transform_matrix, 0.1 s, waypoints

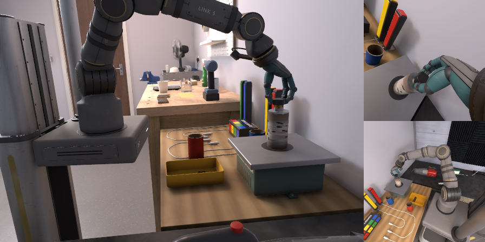R 574 -58 239, -2 -2 -100, 94 33 -2, 29, tips 14 20 104, 18 60 105, 4 63 104. Base. Camera 334 -767 365, -4 97 -24, 100 2 -5
matrix: -0.328 0.944 -0.018 0.574 0.945 0.328 -0.017 -0.058 -0.010 -0.023 -1.000 0.239; gripper: 0.029; thumb: 0.014 0.020 0.104; index: 0.018 0.060 0.105; middle: 0.004 0.063 0.104
base: 0.000 0.000 0.000

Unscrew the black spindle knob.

matrix: -0.707 0.707 0.002 0.575 0.707 0.707 -0.002 -0.064 -0.003 0.000 -1.000 0.241; gripper: 0.015; thumb: 0.011 0.032 0.101; index: 0.017 0.052 0.104; middle: 0.004 0.059 0.104
base: 0.000 -0.001 0.000
